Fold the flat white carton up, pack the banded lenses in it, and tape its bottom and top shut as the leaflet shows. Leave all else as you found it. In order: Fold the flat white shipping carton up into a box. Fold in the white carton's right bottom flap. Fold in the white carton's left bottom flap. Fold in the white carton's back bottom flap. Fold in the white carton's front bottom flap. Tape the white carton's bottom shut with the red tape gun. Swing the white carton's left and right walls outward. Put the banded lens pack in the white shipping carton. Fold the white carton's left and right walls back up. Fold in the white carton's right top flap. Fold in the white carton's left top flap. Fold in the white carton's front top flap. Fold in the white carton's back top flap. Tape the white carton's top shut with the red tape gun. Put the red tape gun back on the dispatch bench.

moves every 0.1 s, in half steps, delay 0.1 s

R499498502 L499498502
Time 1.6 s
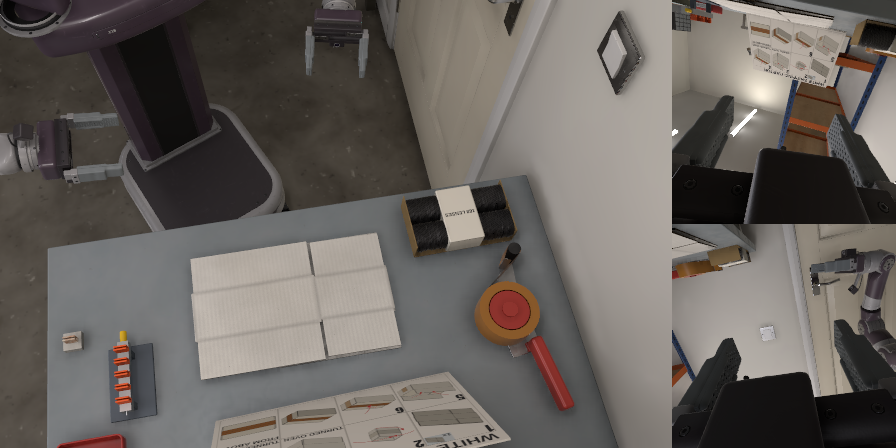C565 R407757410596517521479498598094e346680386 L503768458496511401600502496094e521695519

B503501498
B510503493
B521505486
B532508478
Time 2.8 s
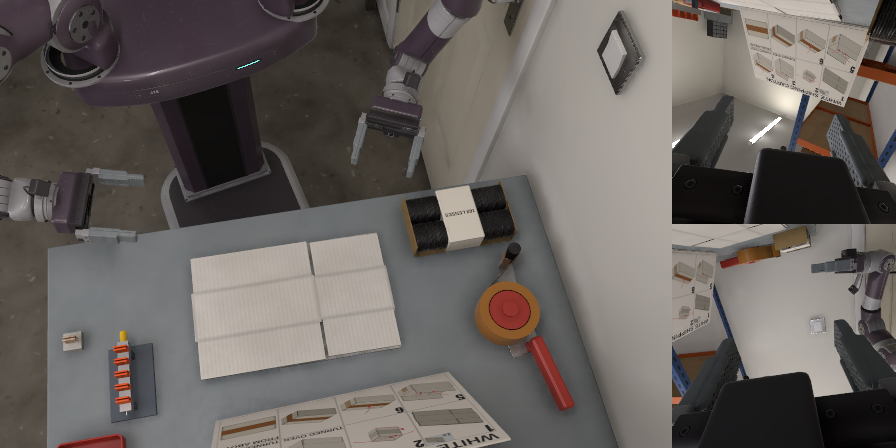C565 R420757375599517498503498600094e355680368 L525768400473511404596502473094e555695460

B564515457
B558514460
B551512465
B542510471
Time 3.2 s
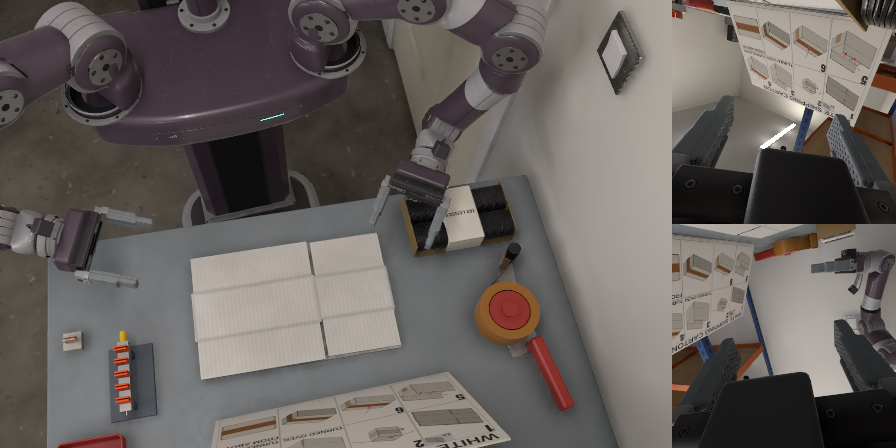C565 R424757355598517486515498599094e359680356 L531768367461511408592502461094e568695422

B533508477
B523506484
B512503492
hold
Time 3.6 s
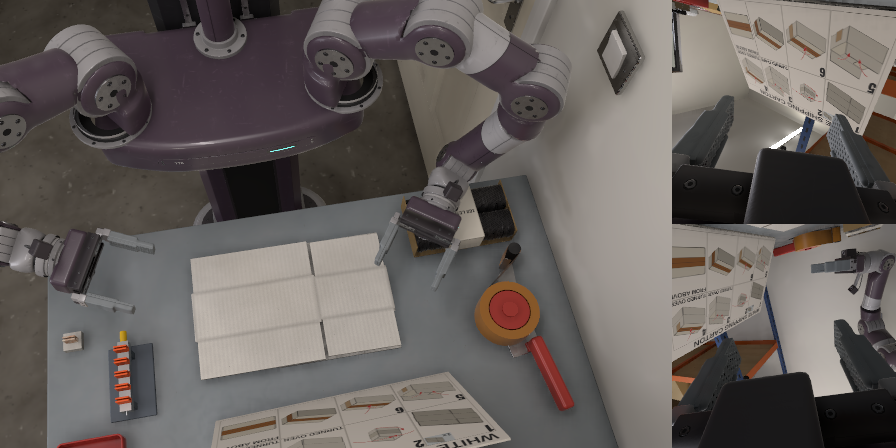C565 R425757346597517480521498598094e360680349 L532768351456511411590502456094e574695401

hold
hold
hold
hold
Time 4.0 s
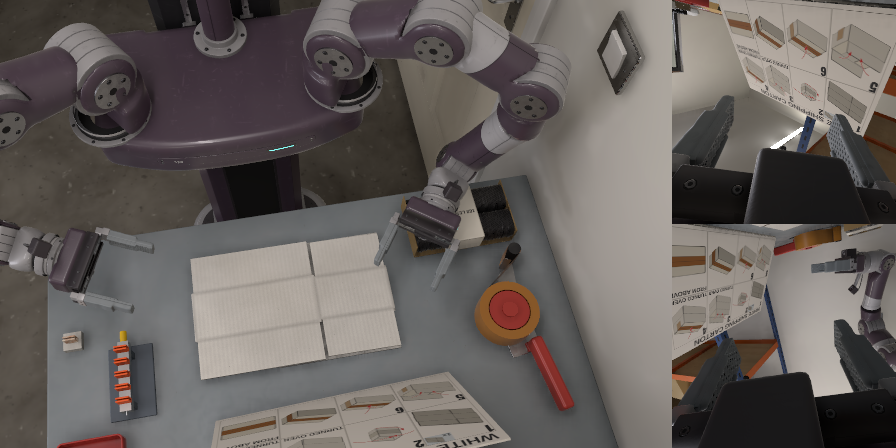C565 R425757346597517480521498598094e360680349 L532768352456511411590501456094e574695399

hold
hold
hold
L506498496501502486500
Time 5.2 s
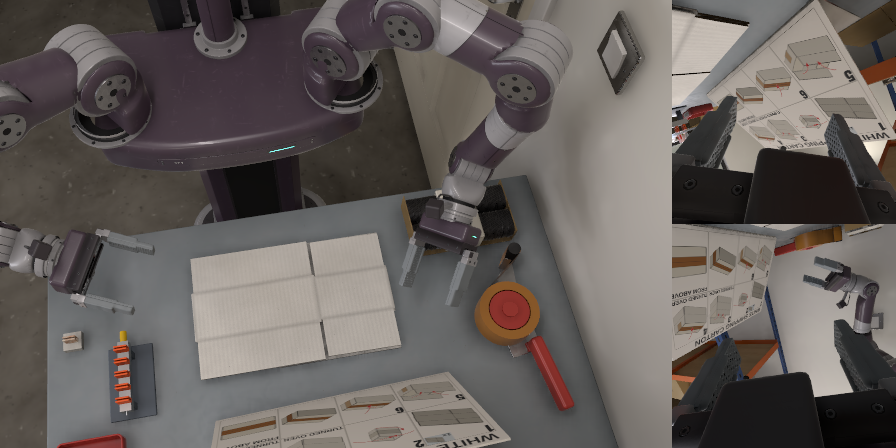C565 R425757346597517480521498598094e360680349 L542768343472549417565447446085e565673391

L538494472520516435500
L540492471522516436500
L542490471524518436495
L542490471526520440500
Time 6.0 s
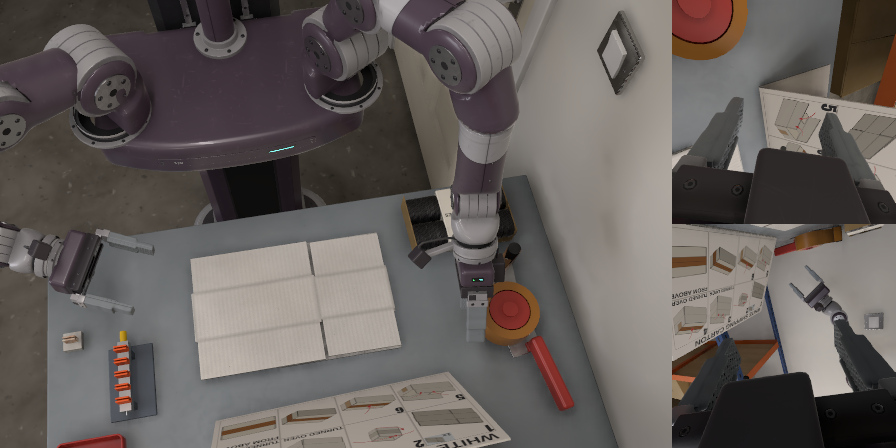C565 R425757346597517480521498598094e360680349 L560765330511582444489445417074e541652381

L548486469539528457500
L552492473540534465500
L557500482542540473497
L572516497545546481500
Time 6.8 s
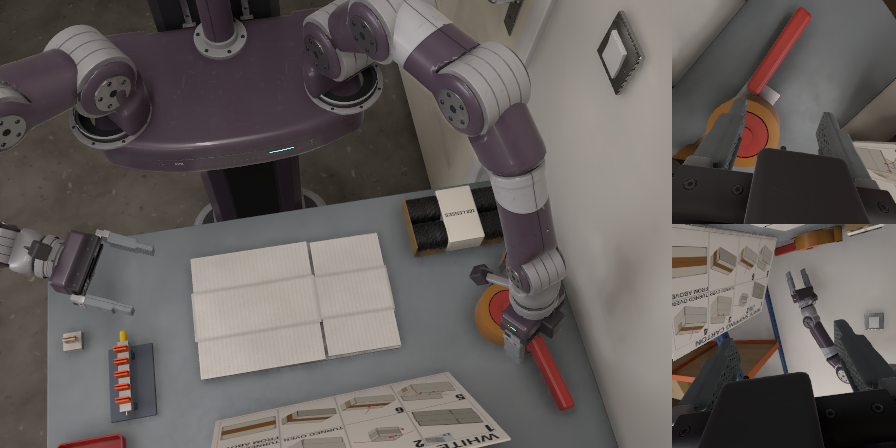C565 R425757346596517480521498598094e360680349 L584770325519597483426503433071e545660371

L559552518517556517500
L541554513509540513500
L520552505502518506500
L506534502500506500500
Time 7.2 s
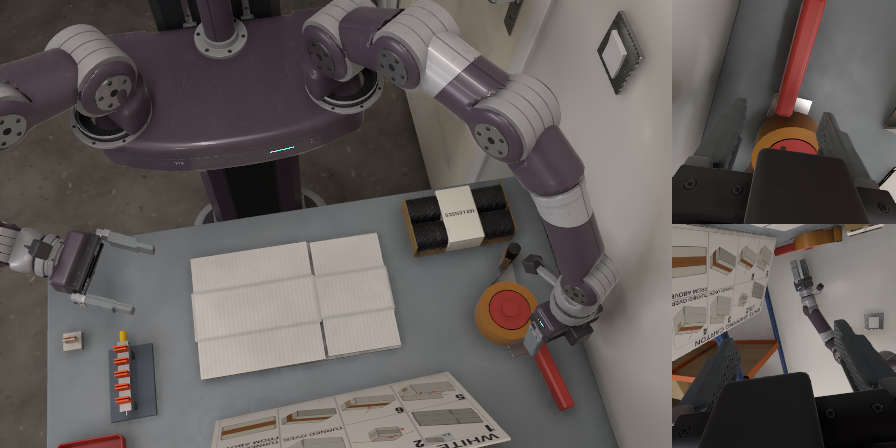C565 R425757346596517480521498598094e360680349 L594781328504599489408499462071e557674370

L500514502
hold
hold
hold
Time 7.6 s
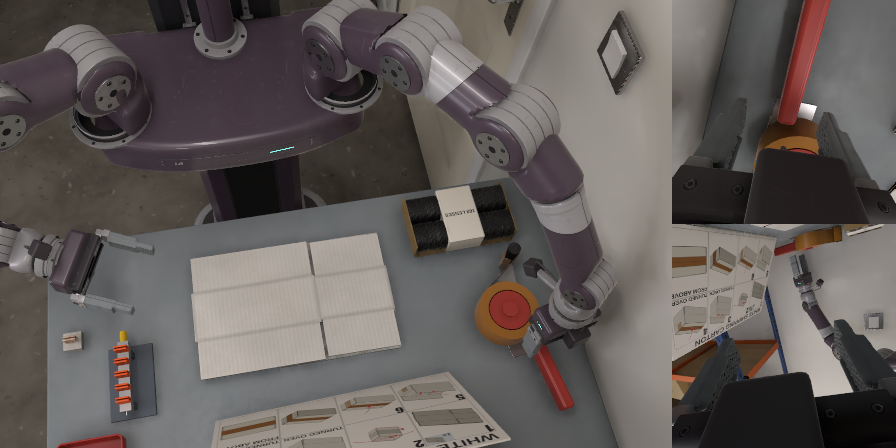C565 R425757346597517480521498598094e360680349 L595784328504599489407500463071e559678370

hold
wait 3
L498514498500502500500
L497530492500504500500
L495542490500506500500
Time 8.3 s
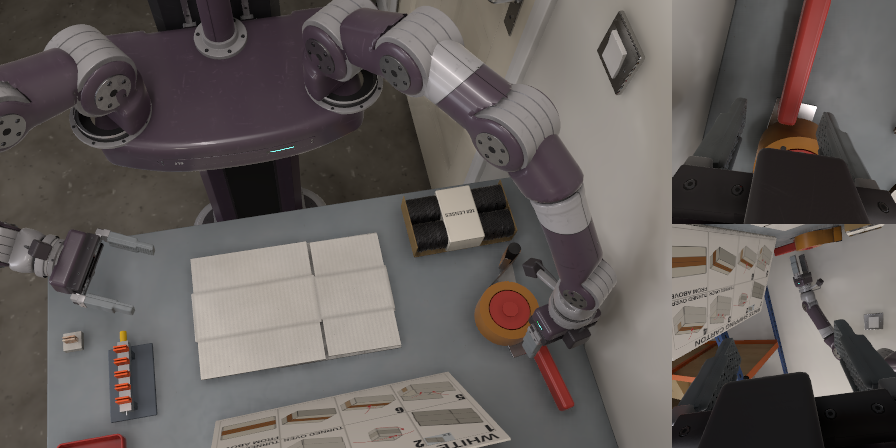C565 R425757346597517480521498598094e360680349 L595785327504599489407500464071e559679370

L497542490
L498538494500504500500
L500530496
L500526498
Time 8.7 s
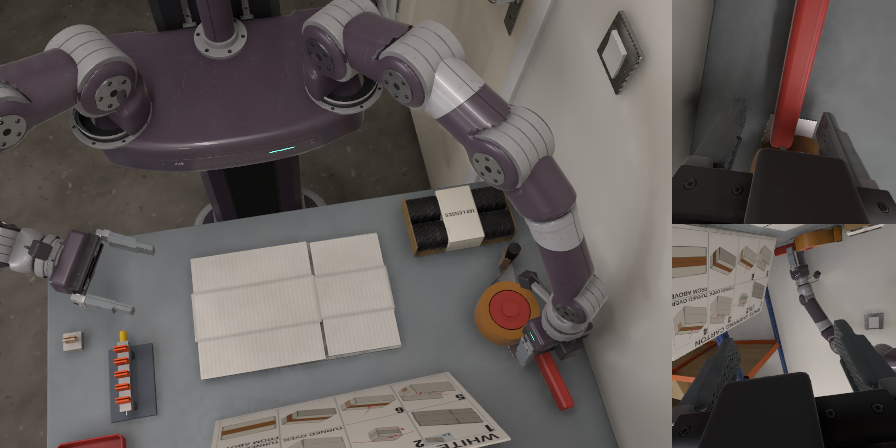C565 R425757346596517480521498598094e360680349 L594794325503599489406500467071e559687367

L502522498498500498460
L500512500498500498460
L500504502500500500460
L500498502500500500465
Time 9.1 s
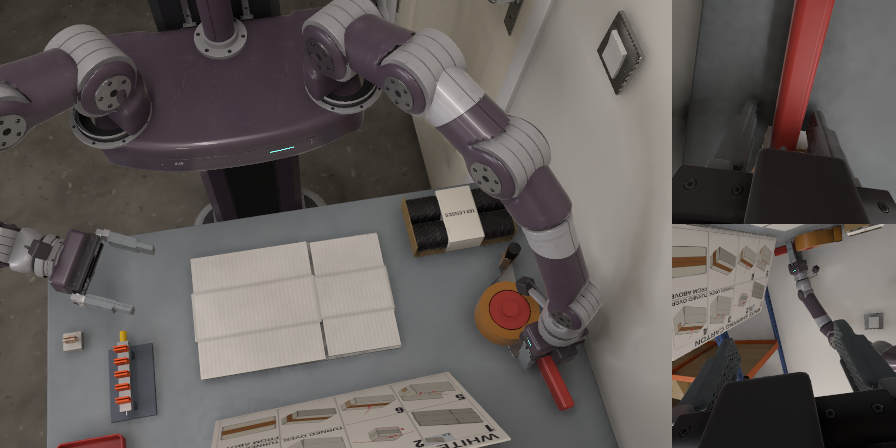C565 R425757346597517480521498598094e360680349 L594799324504599489405500467035e560692367

hold
hold
L500494500
L500474498
L502448496
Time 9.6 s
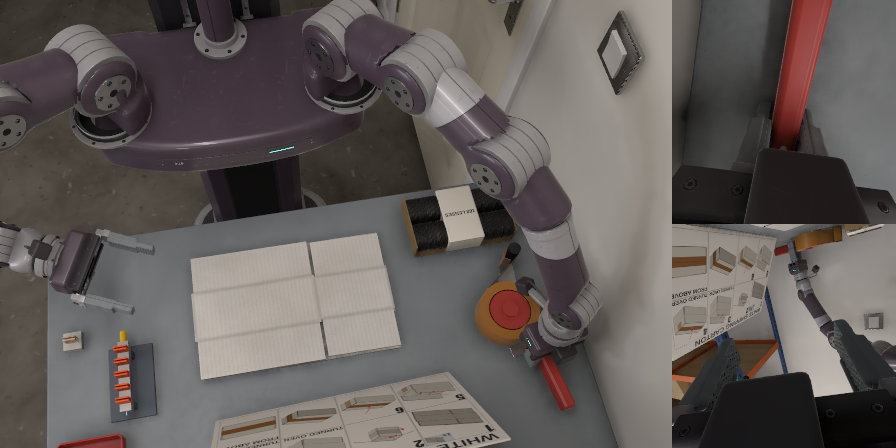C565 R425757346597517480521498598094e360680349 L594799324504599489406500467026e560692367

L502418494
L500402498502494502500
L491418521502472502500
L483446547500450502500
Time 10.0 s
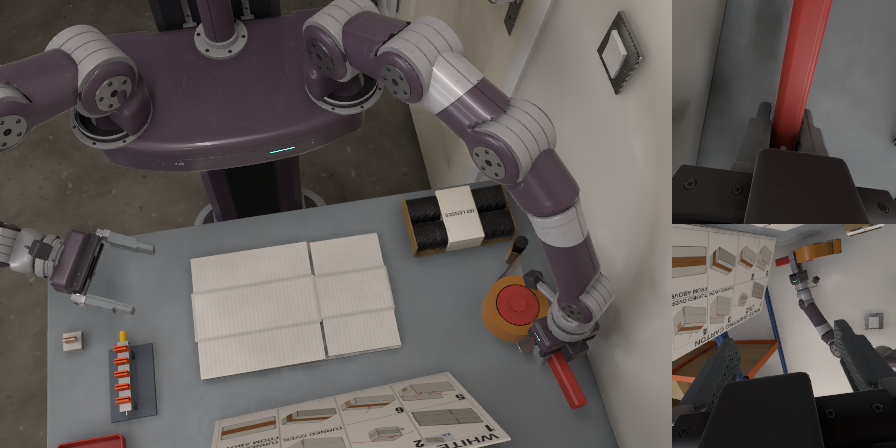C565 R425757346597517480521498598094e360680349 L595785323505599488406500466026e558680368

L476472564500438502500
L474484570502434502500
L472492572502434504500
L472492572502434504500
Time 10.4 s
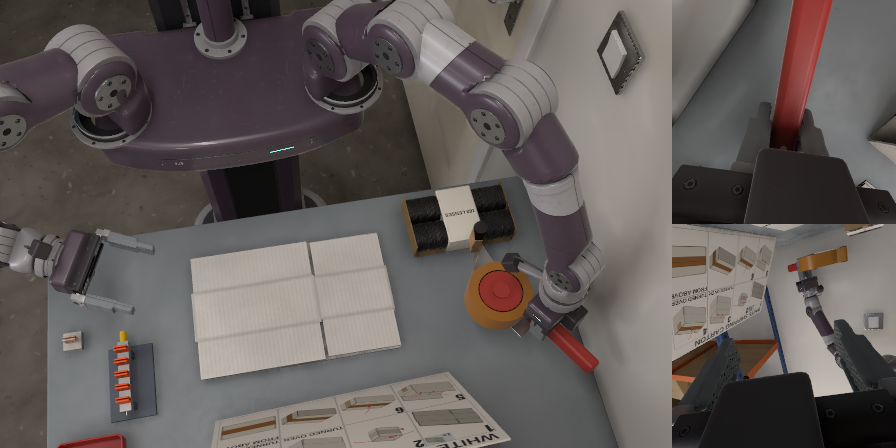C565 R425757346597517480521498598094e360680349 L591778334509599490428500431026e555668373

L470490572502432504500
L472490572502432502500
L472492572502434502500
L472492570502434504500
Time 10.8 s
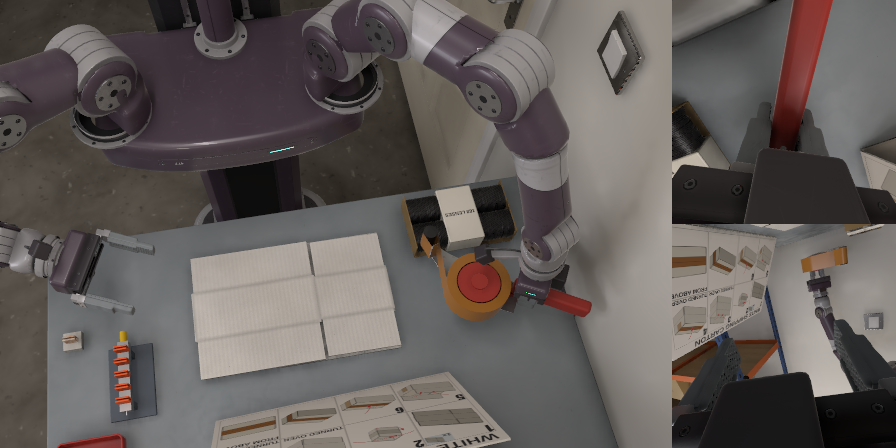C565 R425757346597517480521498598094e360680349 L586777349513599495470499405026e552661378

L470492570500432504500
L470492570500432502500
L470492570500432502500
L474492564500434502500
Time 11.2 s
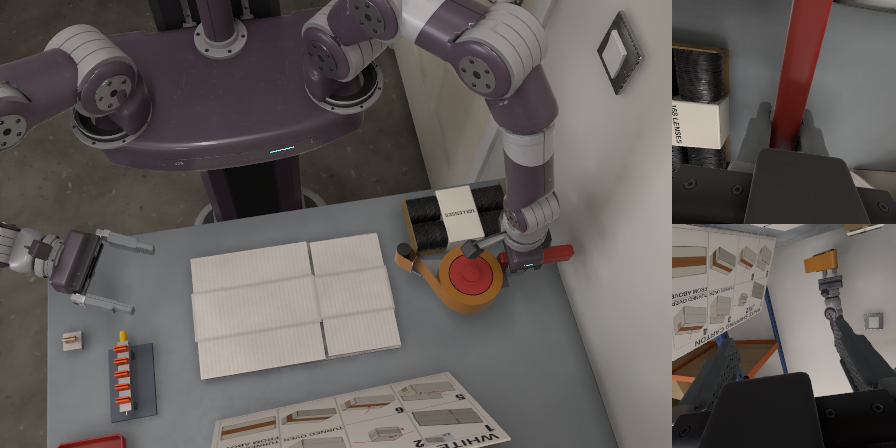C565 R425757346597517480521498598094e360680349 L580776363513599502518500402026e550657384

L481494545500434504500
L489498523498432504500
L496500504498432502500
L500502496498434502500
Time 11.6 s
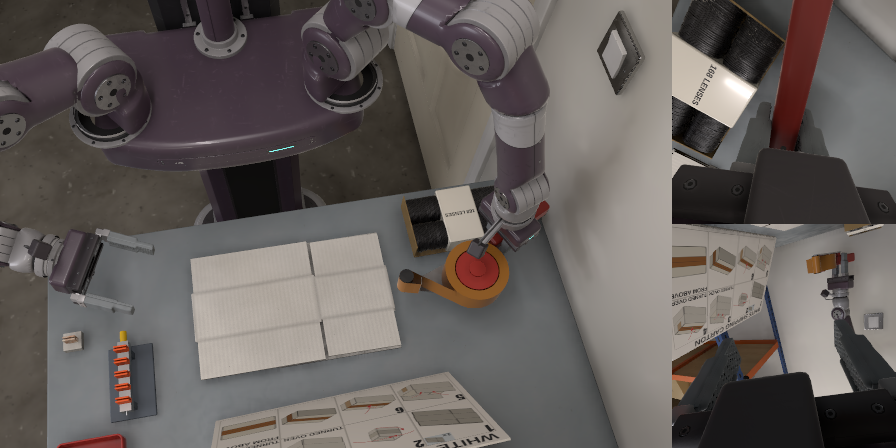C565 R425757346597517480521498598094e360680349 L577776373510599508563500422026e548656388

L501504484498436502500
L506510472498436500500
L511516457498438500500
L517524445496442500500
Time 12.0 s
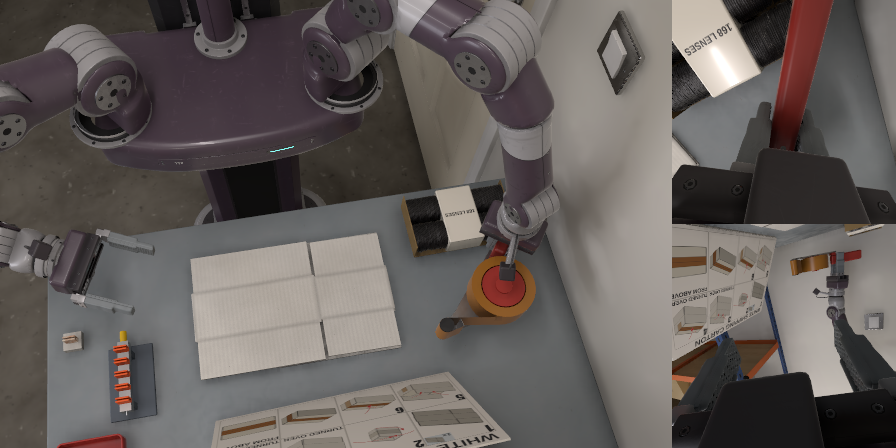C565 R425757346597517480521498598094e360680349 L577777369505599513592501461026e549660385

L523532426494458500500
L527540414496474498500
L523552426496488498500
L517560447494494498500
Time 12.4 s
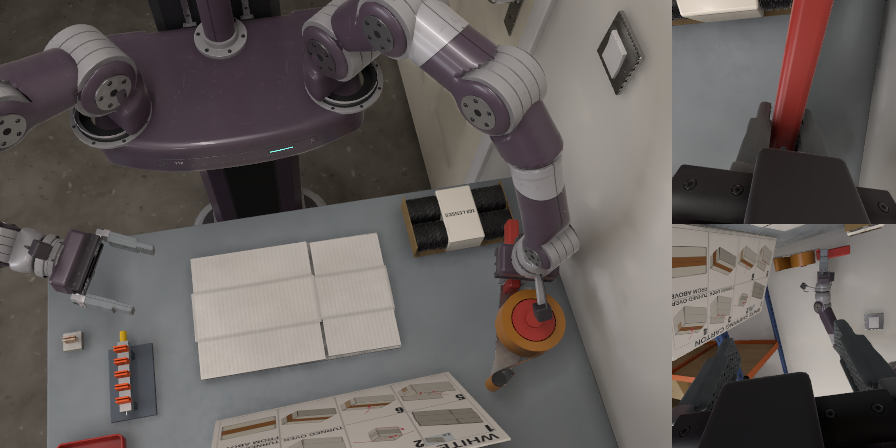C565 R425757346596517480521498598094e360680349 L581785355500599514600501494026e553671376

L508552473494498498500
L503538492
L502526500
L502518500
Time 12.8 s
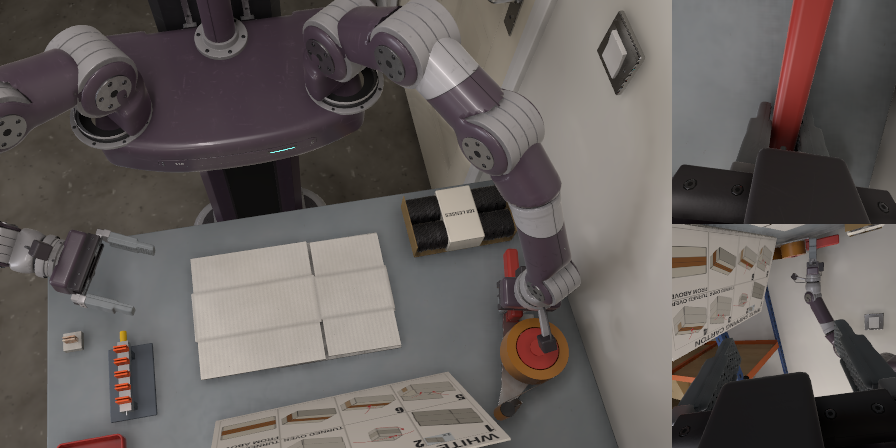C565 R425757346596517480521498598094e360680349 L584796348499599514600501497026e555684371

L500508500
hold
hold
hold
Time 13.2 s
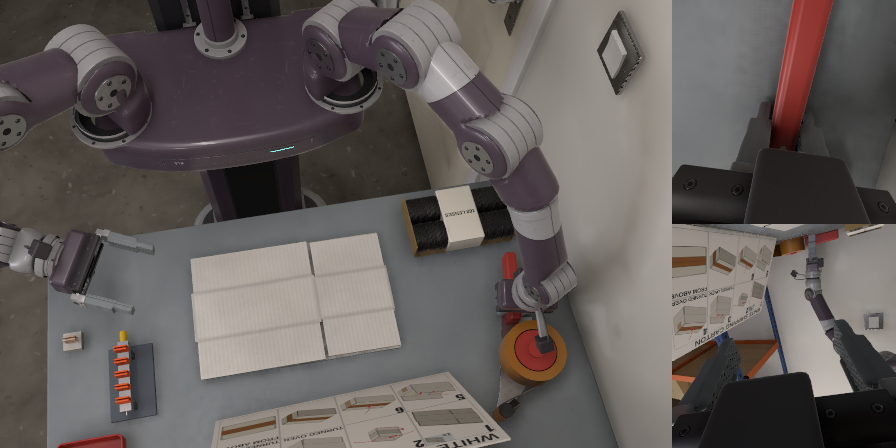C565 R425757346597517480521498598094e360680349 L584799348500599512600501497026e556686371

L500500502500500498534
hold
hold
hold
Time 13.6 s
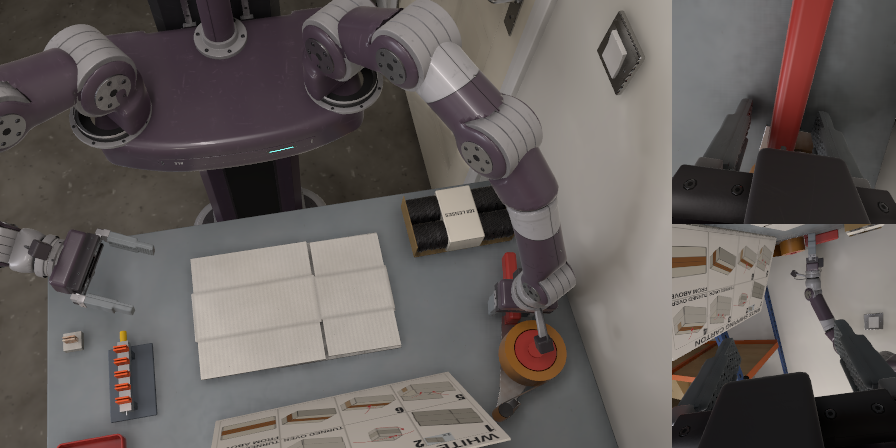C565 R425757346597517480521498598094e360680349 L584799348500599512600500497060e556686371

L498494502
L500474500
L498448496
L488422493
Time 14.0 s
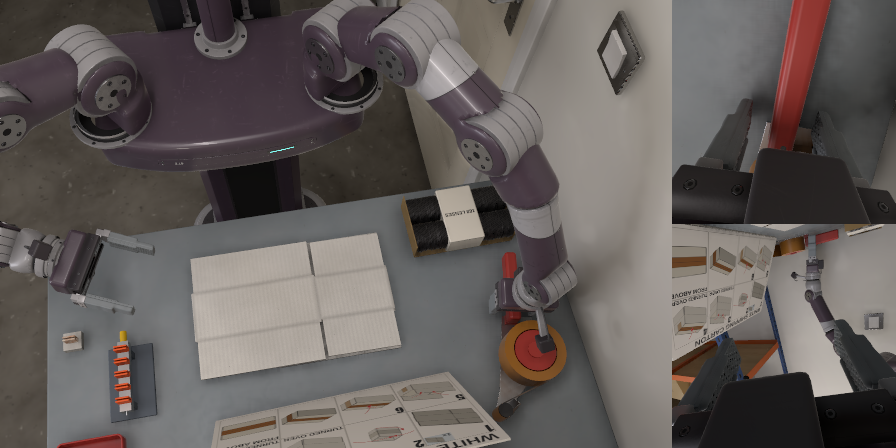C565 R425757346597517480521498598094e360680349 L584796347501599512600500497060e555684371

L471408490
L445416487
L425436485
L429456486
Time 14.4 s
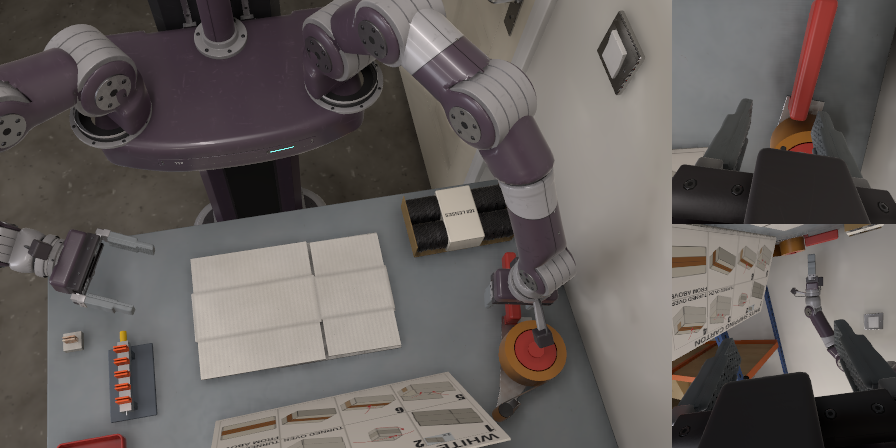C565 R425757346597517480521498598094e360680349 L576779345501599511600499497060e549670373

L445468491
L472484496
L490494501
hold
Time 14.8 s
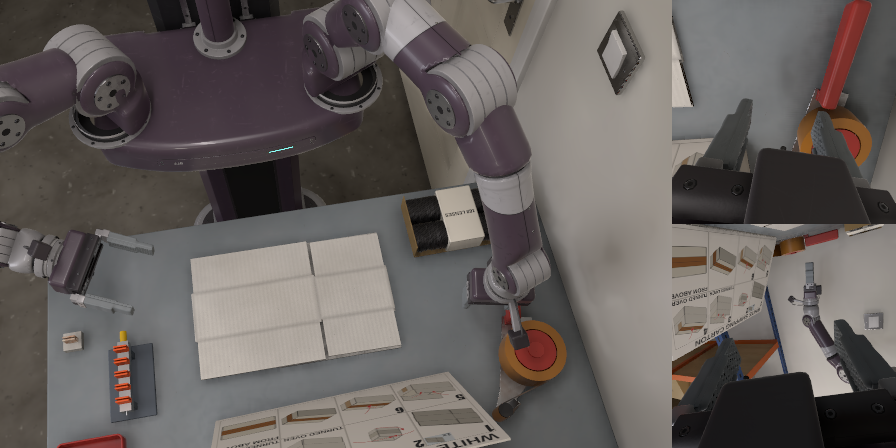C565 R425757346597517480521498598094e360680349 L566774343501599512600499497060e542662372

hold
B499500500
B492502500
B479505500
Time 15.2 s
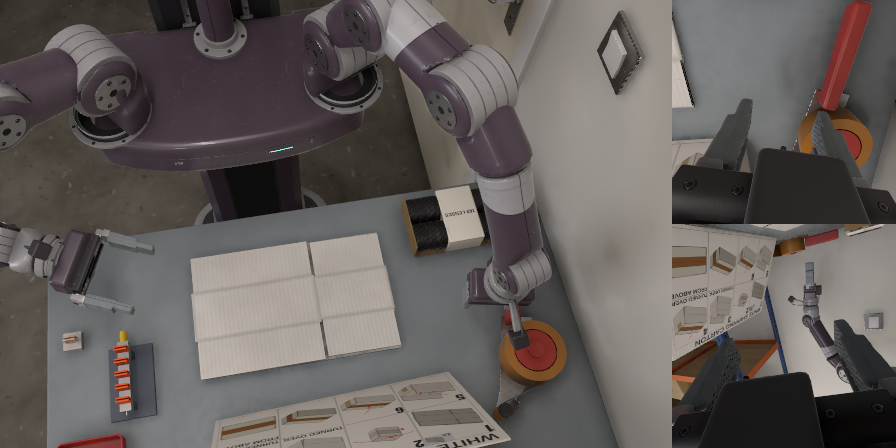C565 R425757346597517480521498598094e360680349 L566774343501599512600500497060e542662372

B465509499
B453512499
B444514500
B441514500
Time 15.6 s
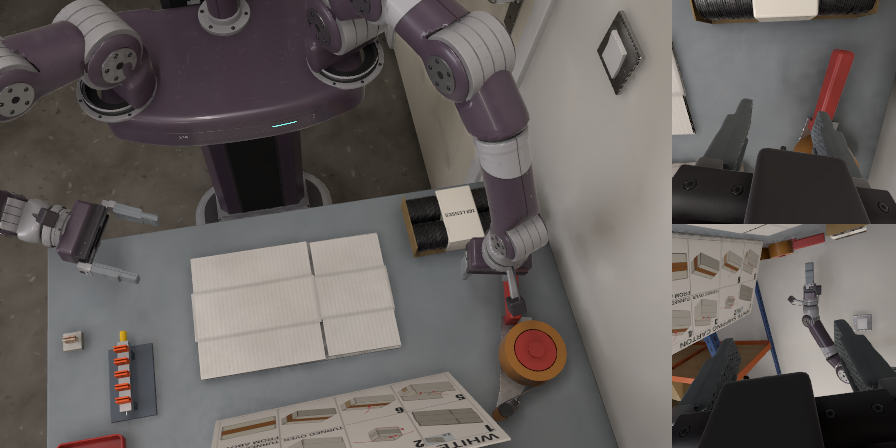C565 R425757363597517480521498598094e360680363 L567774359501599512600500496060e543662386

B443514499
B449513499
B460510500
B473506500
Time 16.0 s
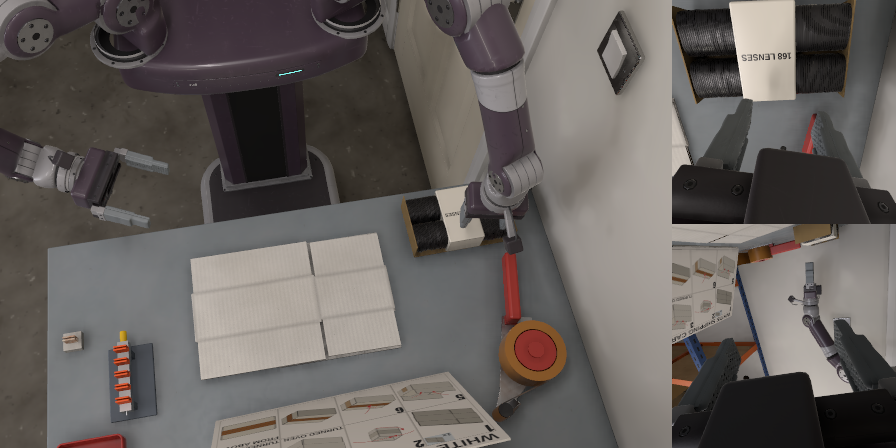C565 R427757386596517480521498598094e362680387 L569774383501599512600500496060e544663409

hold
hold
hold
hold
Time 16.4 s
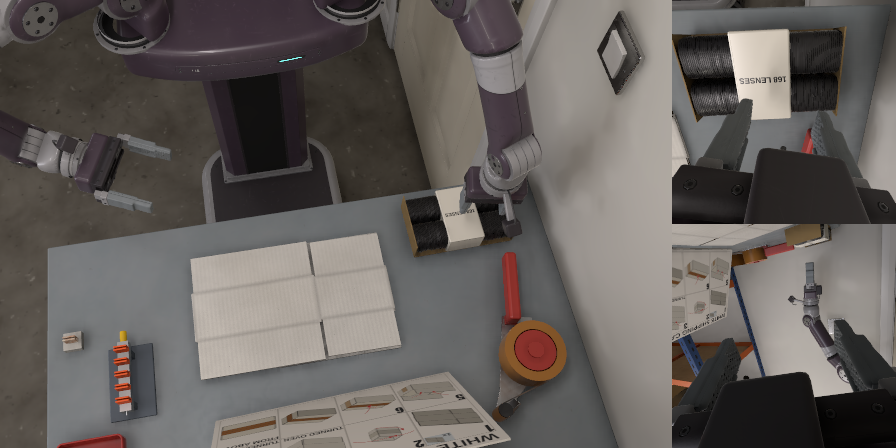C565 R427757391596517479521498598094e362680394 L569774387501599512600500496060e544663417

hold
hold
hold
hold
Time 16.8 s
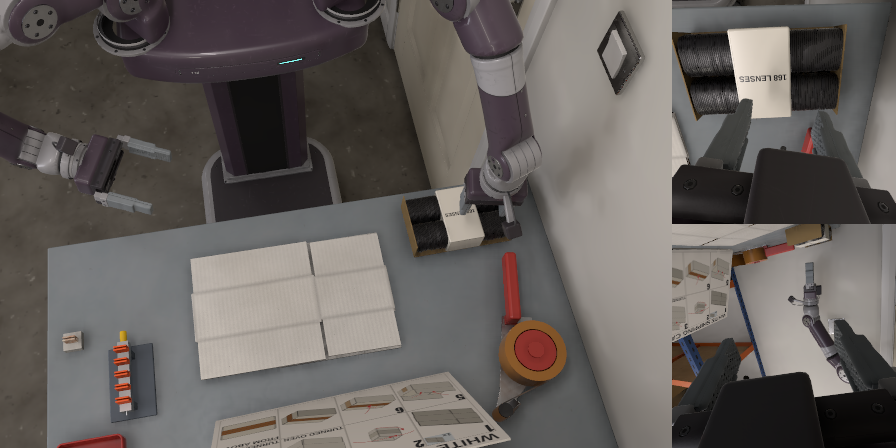C565 R427757391596517479521498598094e362680394 L569774387501599512600500496060e544662417

hold
R502500498488494505500 L500500500500516498497
R502500496473486512500 L498500498502532494494
R503502490459480519500 L498500496501548492500
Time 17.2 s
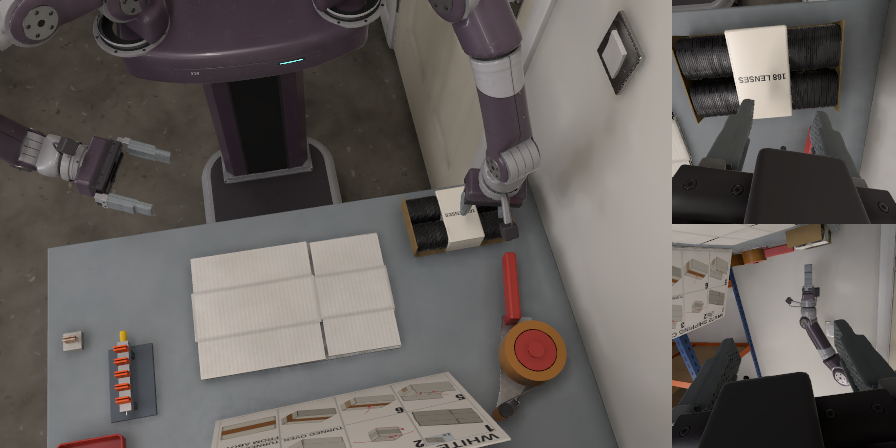C565 R427757390597518481518504598094e363679393 L569774387503599512599499489054e544662416

R505504484449476521500 L497502492503560490496
R505504480443472524500 L497502490503568490500
R505504480441470524500 L495500488503570490496
R505504482441470520500 L495500490503570490500
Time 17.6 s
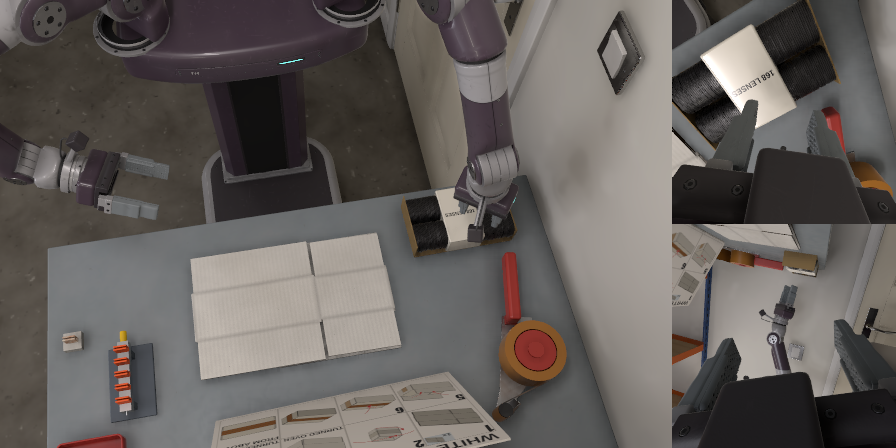C565 R428758386595528491497541591094e370674389 L568775385515598510585493448046e540662415

R505506482441468518500 L495502490503570488496
R503506482441468516500 L495502490505570488500
R503506480441466514500 L493502488507568489496
R503506480441464512500 L495500488507568489500
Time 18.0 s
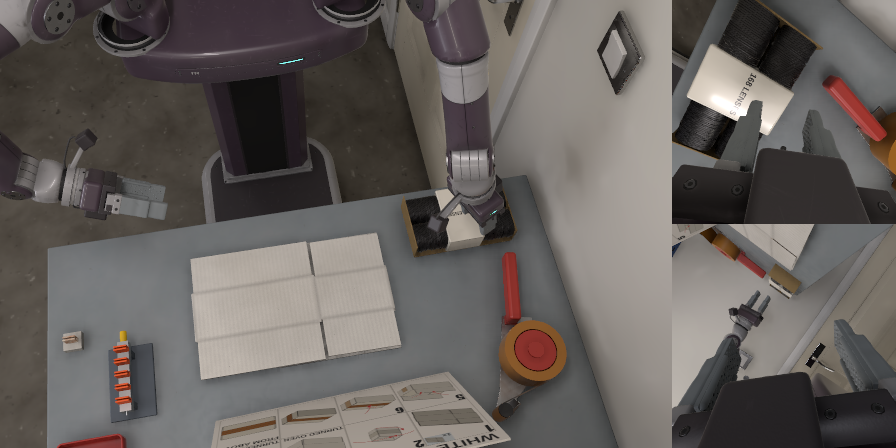C565 R429760382592538499471572562094e377669386 L567775383526597503547490412038e536661415

R505506480443464510500 L495502488509568489496
R505506482443464510500 L493502490509568487500
R505508480442462508494 L493502490509570487496
R503508480442462508500 L493500488509570487500
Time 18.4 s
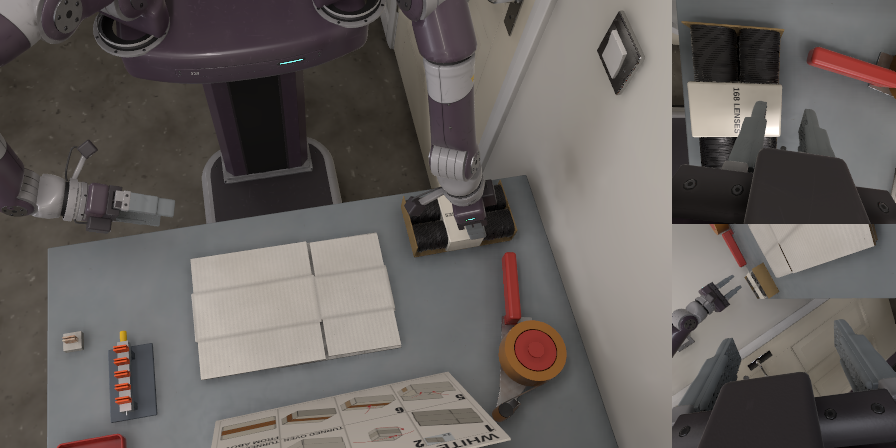C565 R430762377588546506453587517094e382667384 L566776380533594494498494400030e533662416

R503508480442462508467 L493502488511568487497
R503508480444460506500 L491502489511566487500
R505510480444458504472 L491502489511566487496
R505510480446458504500 L493500488511568485500
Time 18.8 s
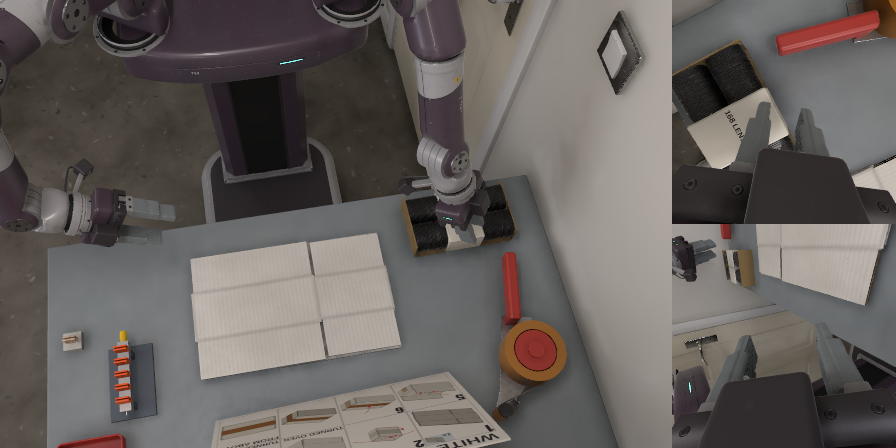C565 R430764372584554511452582468045e387665382 L564777377536592484451504413023e530663418

R503510478444458506493 L493500490513568485496
R503512478444458504500 L491502491513568485500
R503512480446456502500 L489502491513568485496
R503512480448454501500 L489502489511568485500
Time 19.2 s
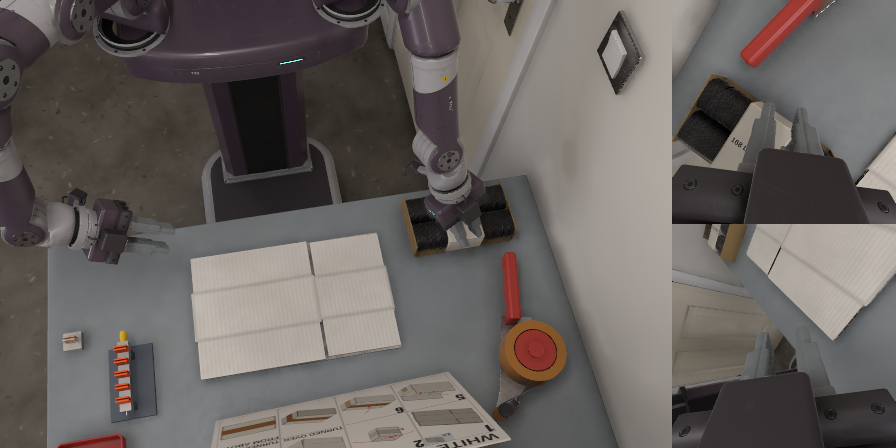C565 R431766367578561513467559426025e392665381 L563777374535590474416518448015e529665421

R503512478448454501500 L491502491511568485496
R503512478448454501500 L491502491511566485500
R503514478448454501500 L489500489511566483500
R503514478450452501500 L489502491511568483500
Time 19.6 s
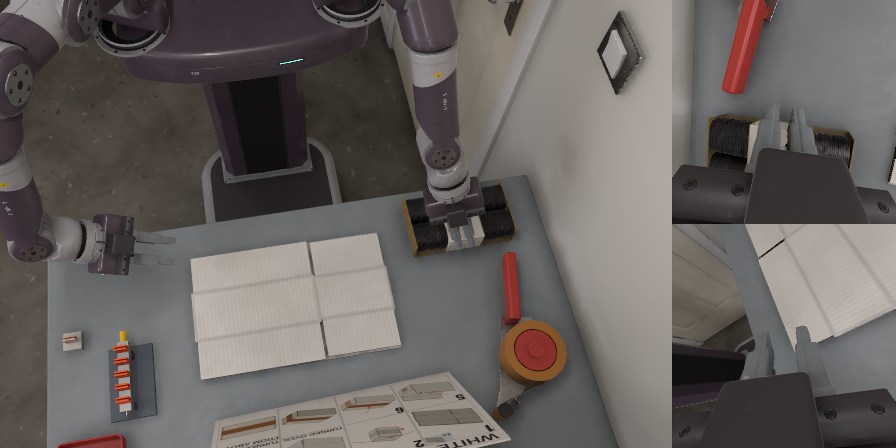C565 R431769362573567516497526403025e396666379 L561778372530589465405531495011e528667425

R505514478450450501500 L489502491511568483496
R503514478450450499500 L489502493511568483500
R503514478452452499500 L489502491511566483495
R503516478454452499500 L489502493511566483500
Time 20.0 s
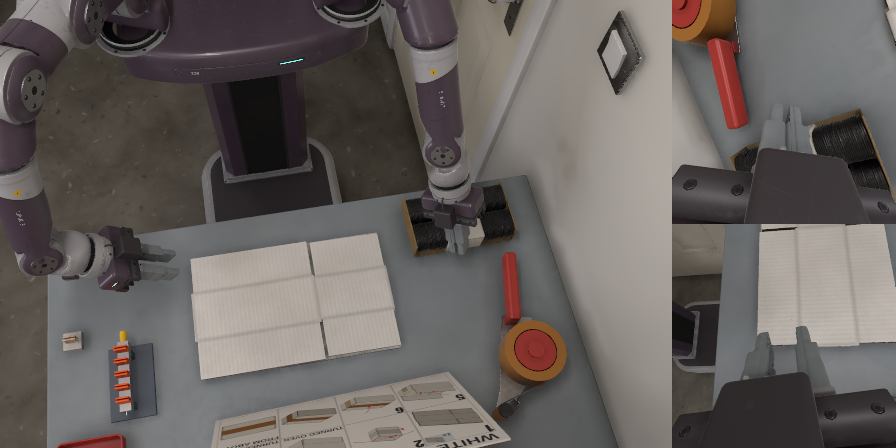C565 R432773357567573516533491406025e400668378 L558779369522589459419540544000e528670428

R503516478454450499500 L489502493511566483500
R503516478454448499500 L489502493509568483500
R502516476454448501500 L487502493507568484500
R502518476454448501500 L487502493507568484500
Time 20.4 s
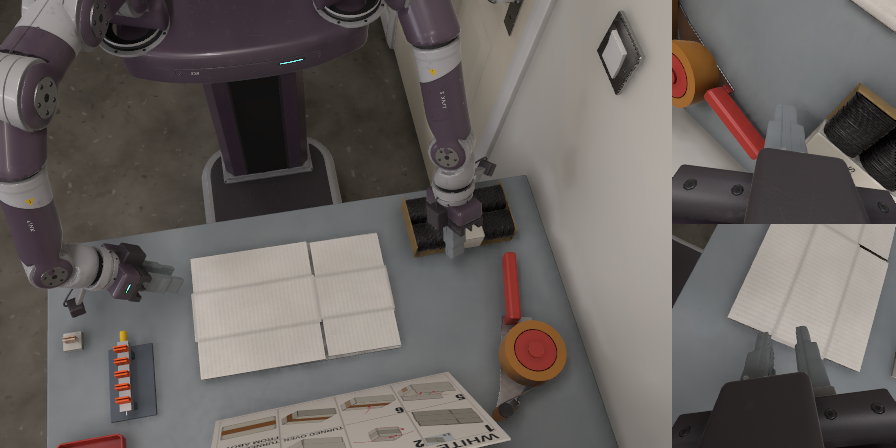C565 R432776352561578515564463432025e402670376 L556780367512590457456544578000e528673431

R503518478454446499500 L487504493507568484500e513506489
R502520476456446499500 L487504493507568484500e515498481
R504520476458446499500 L487502493507568486500e518494475
R505524478458448501500 L488502495507570486500e520496475
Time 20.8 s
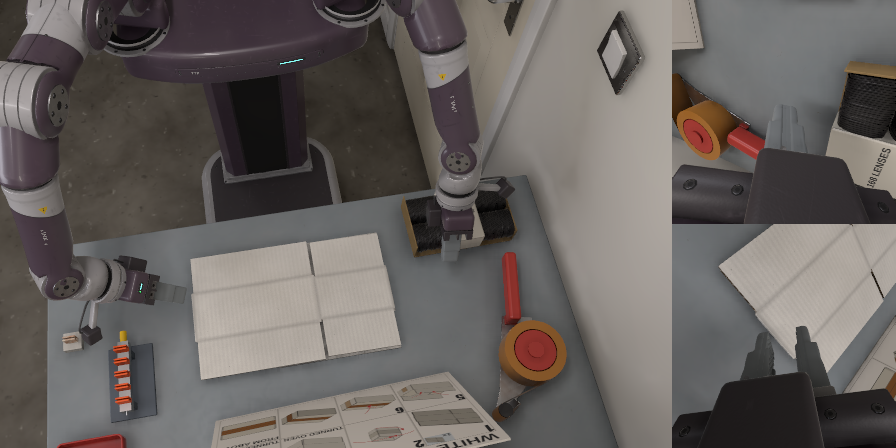C565 R433781346556582513582448476025e405673375 L553781365502591458503542591000e530675429

R505528480460452501500 L490502495505570486500e518498475
R507536487472468500500 L488502495503570488500
R510540497488484499500 L488502495503570488500
R506526502 L488502495503570488500
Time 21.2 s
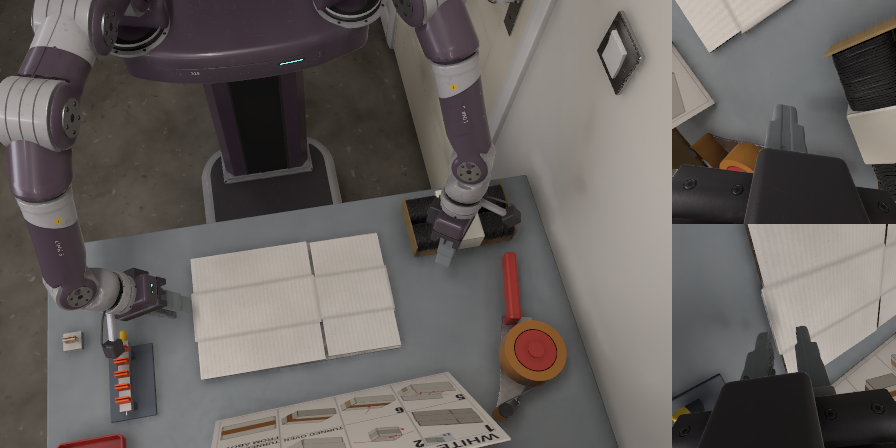C565 R434788343552585509584447513025e408678373 L551781364491593463551536578000e534674424

R502508502 L488504497503570490500
L490502497503568490500
L490504497503568490500
L488516497505564488500
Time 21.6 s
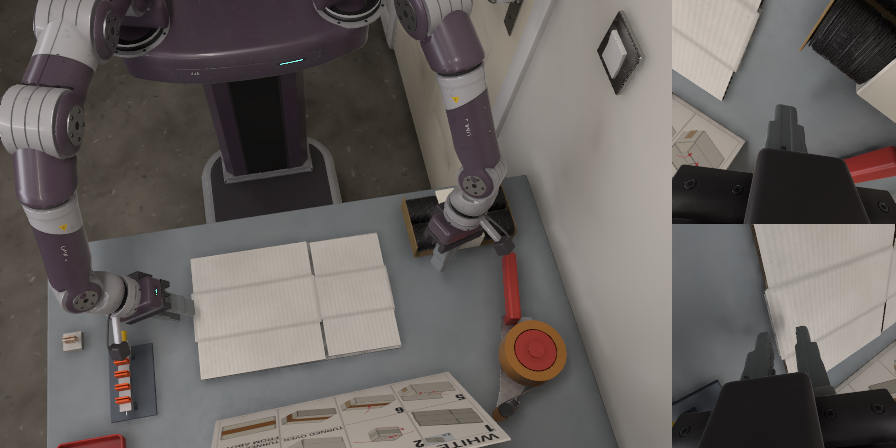C565 R435790343552585509584447514025e408681373 L548783363482595473586529543000e536677421

L488530497505556486500
Re500502498 L490540497503532488500e491536483
L492542499501512488500
L494528502
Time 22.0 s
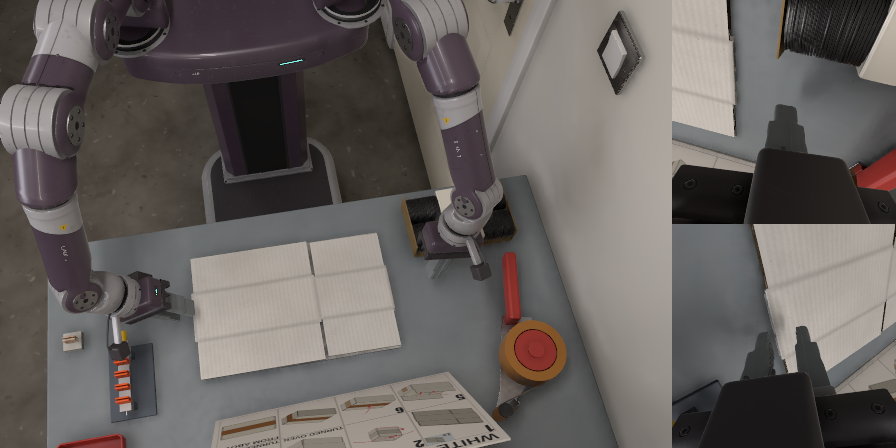C565 R435790343552585509584447514025e408681373 L546790362483597482597519513000e535683416

L498508502
hold
hold
hold
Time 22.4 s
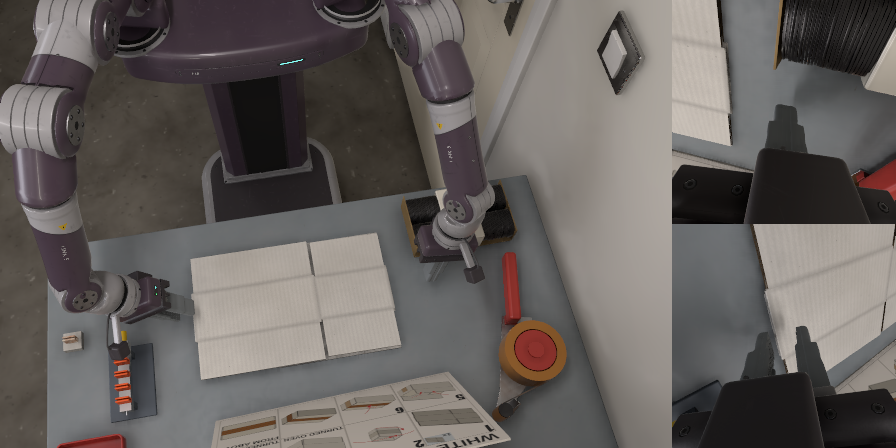C565 R435790343552585509584447514025e408681372 L546792362485597482598517514000e534685416

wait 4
R503516508 L496516504501498492500
R507534512 L494534506503498486500
R507538510 L492538507503498486500
R504530506 L494534504501498488500
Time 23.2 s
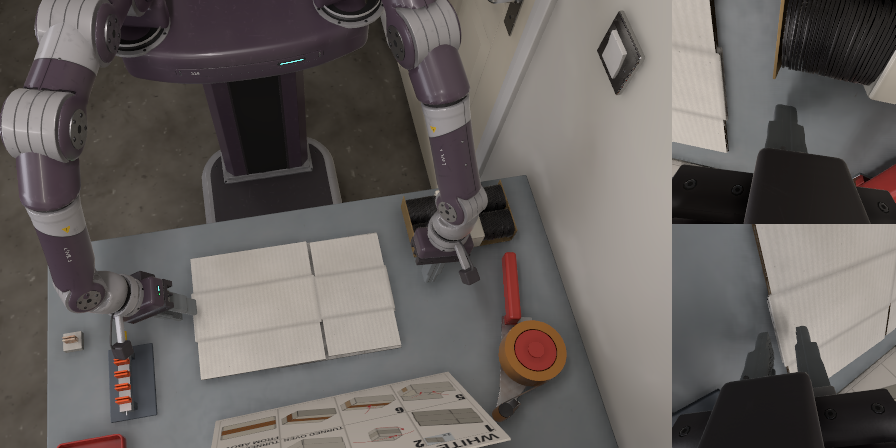C565 R436794344552585510584447514025e409684372 L545796362490598483598512515000e533687414

R502524506 L496526504e502504472
R502520506 L498520504e505506480
L498514502
R502510502
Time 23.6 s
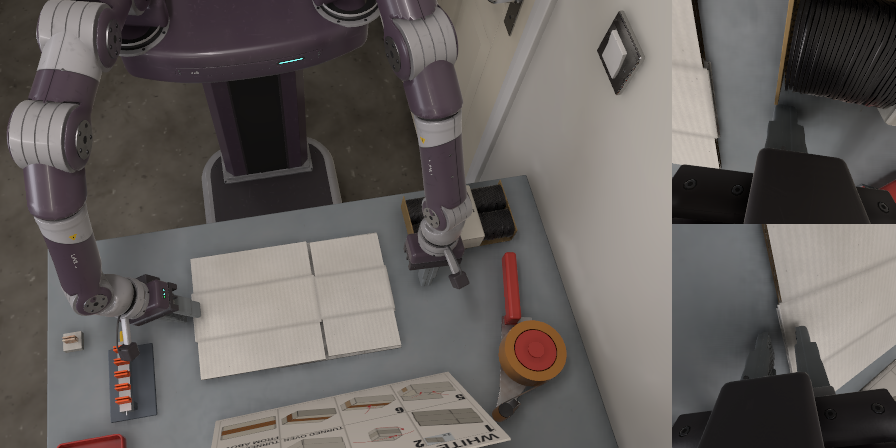C565 R436799344552585509583447514024e409688371 L544800363496598483599507516000e532687410

hold
hold
R510504503 L498508502
R518500505 L498502502
